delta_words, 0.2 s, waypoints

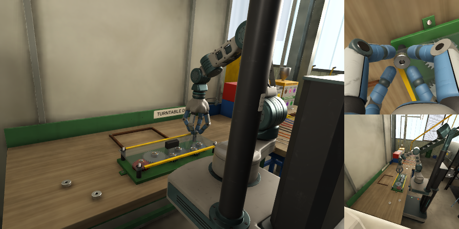R 135 367 957, 0 100 0, -48 0 -88, 33, tips 0 -26 156, 26 0 156, 0 26 156, -27 0 156. Base. Camera 443, 2 30 96, 100 -6 0

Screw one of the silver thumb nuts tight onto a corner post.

R right 0 ccw 22 close 9t500505498i491500497m500492497r508500497 B500500500
